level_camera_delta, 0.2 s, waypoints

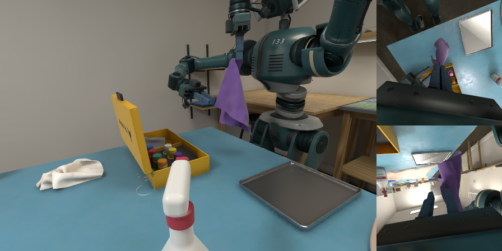R 75 127 733, 65 33 -69, 71 6 70, 25. L 175 -23 703, 0 100 0, -8 0 -100, 2. Base. Camera 338, -2 29 96, 100 6 0

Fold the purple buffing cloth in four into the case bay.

R506505494 L500500500500500500503
